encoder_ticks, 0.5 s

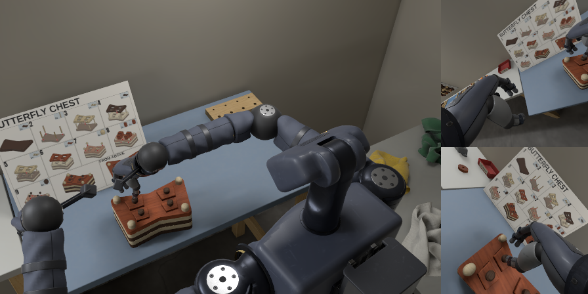R joints 95 -11 -90 72 60 -77 72, 541 206 124, 0 0 -100, 96 27 0, 29, tips 15 25 125, 24 69 126, 6 68 125, -10 40 61, -22 40 55. L joints 90 94 -58 116 87 -86 28, 420 450 252, 0 0 -100, -100 -10 0, 50, tips 15 -14 124, 23 -79 126, 6 -80 125, -10 -41 66, -21 -39 59. Torso joints 667. Base. Camera -297 500 1147, 57 -42 -71, -58 -81 1
3129,1921,1022,2872,2729,1167,2865,29,15,25,125,24,69,126,6,68,125,-10,40,61,-22,40,55,3068,3121,1387,3372,3036,1075,2362,50,15,-14,124,23,-79,126,6,-80,125,-10,-41,66,-21,-39,59,667,0,0,2048

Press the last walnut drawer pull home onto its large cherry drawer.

3103,1912,1007,2846,2710,1188,2863,29,15,24,125,24,69,126,6,69,126,-10,40,65,-21,39,59,3065,3116,1384,3364,3034,1077,2359,50,15,-15,124,23,-79,126,6,-80,125,-10,-41,66,-21,-40,59,666,0,0,2048
